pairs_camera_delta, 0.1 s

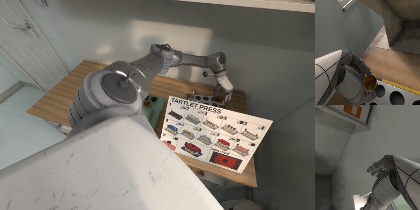R 620 76 71, 0 60 80, 84 -43 32, 104, tips 9 -10 133, 25 112 135, 7 113 135, -11 113 131. L 373 -39 794, 0 61 79, -67 -59 45, 28, tips 15 -28 134, 26 -73 135, 7 -71 135, -11 -46 61. Base. Head 58 53. Camera 709, 0 -60 -80

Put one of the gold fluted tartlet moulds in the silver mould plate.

R: position x=-1 y=+0 z=+0 rotation rx=+0.1 ry=+0.0 rz=+0.0 | L: position x=+1 y=+23 z=+31 rotation rx=+0.6 ry=+0.2 rz=-0.4 grip=-14 thumb thumb_x=+0 thumb_y=-3 thumb_z=+0 index index_x=+0 index_y=+2 index_z=+0 middle middle_x=+0 middle_y=+1 middle_z=+0 ring ring_x=+0 ring_y=+1 ring_z=+1 | base forward=+0 left=+0 turn_left=+0.0
